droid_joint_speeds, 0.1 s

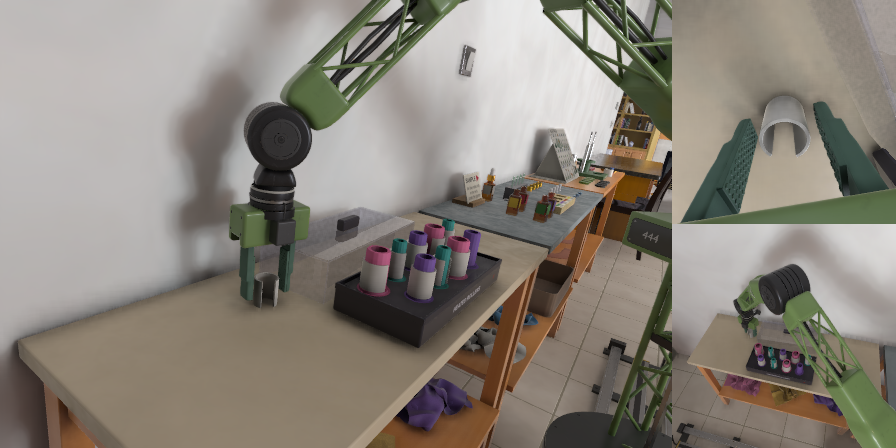R joints 1 58 80 0 42 66, 1010 -25 20, 0 0 -100, -92 -38 0, 54. Torso joints 654. Base. Camera 1114 600 332, -30 -91 -29, -95 28 11

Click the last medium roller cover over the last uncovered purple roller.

[-0.01, -0.01, 0.03, -0.03, -0.06, 0.03, 0.48, 0.000, 0.000, 0.000, 0.00]
